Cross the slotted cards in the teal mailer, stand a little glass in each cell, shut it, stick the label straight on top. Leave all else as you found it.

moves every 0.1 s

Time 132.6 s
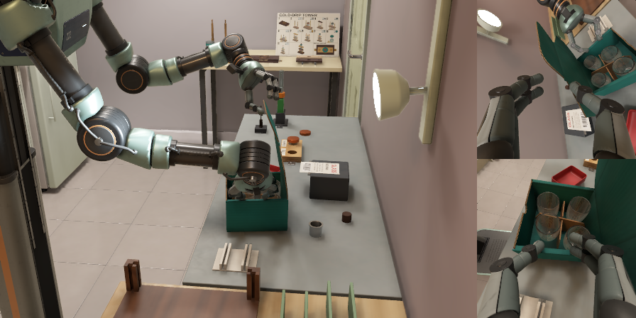C524 R509653549501570571598486513039t500472645i512528646m488529646e431596508 L519608597536546419446581522040t500530646i512472646m488472646e420598642

hold
R496504499
Rt500495501 L500499497
L501501487500501499500
L502502474501501497500
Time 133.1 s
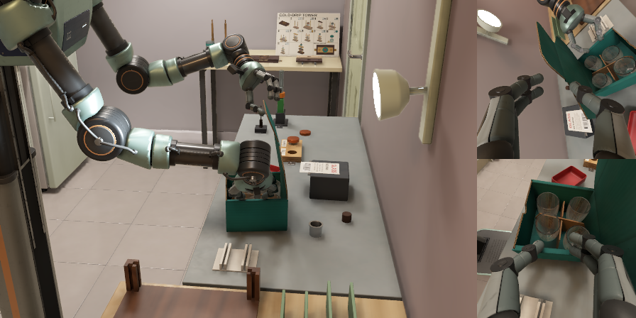C524 R509653549501570571598486513039t500471646i512528646m488528647e431596508 L520608594536546419446581522040t500530646i512472646m488472646e421599640

R496504499t500495500m500499499 L503503464502501495500
Rt500495500 L503502461503502492500
L504501472507508483500
R496504499499500501500m500499500 L504499486510513474500
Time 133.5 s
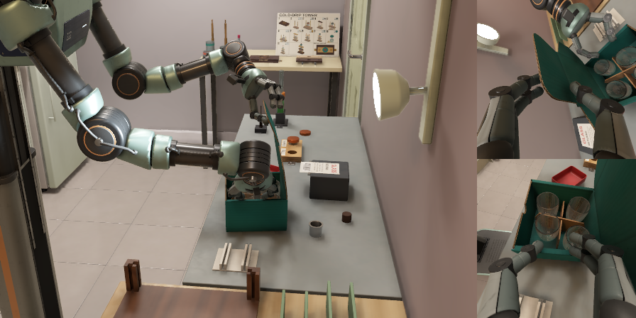C524 R509653549501570571598486513040t500470645i512528646m488527646e431596508 L522609580538545419460587530040t500530646i512472646m488472646e421599627

R496504500 L502501495510513469500
L499504498508511468500
Rm500500501 L495508498508510467500
L493511498509509467500
